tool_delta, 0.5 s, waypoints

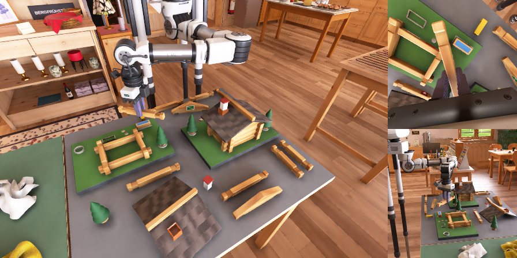R -202 435 578, 0 100 1, 25 -1 97, 17. Base. Camera 1372, 0 67 74, 100 0 0

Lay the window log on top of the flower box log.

R562428541501500425483 B500500500
